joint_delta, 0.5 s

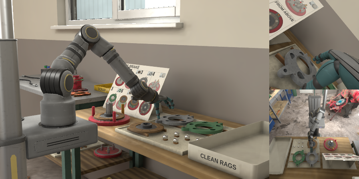R joints -30 46 -42 114 -26 -39 45, 595 -32 81, 40 0 -92, 92 2 40, 79, tips 13 -6 105, 20 85 106, 5 87 106. Torso joints 570. Base. Camera -529 -1175 460, 63 76 -17, 77 -63 0

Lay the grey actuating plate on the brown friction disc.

R544511545430404587572487t500507500i500492499m500491500 B500500500
